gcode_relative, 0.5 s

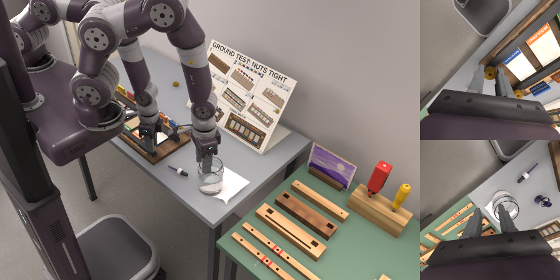R 242 -410 999, 0 0 -100, 43 90 0, 37. L 246 -145 895, 0 0 -100, 82 57 0, 27. Base. Camera -330 -969 1828, 54 50 -68, 70 -72 2

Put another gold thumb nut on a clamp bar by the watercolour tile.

T2 G91 G1 X0.6 Y0.2 Z-12.4 A0.0 B0.0 C0.0 S0.0
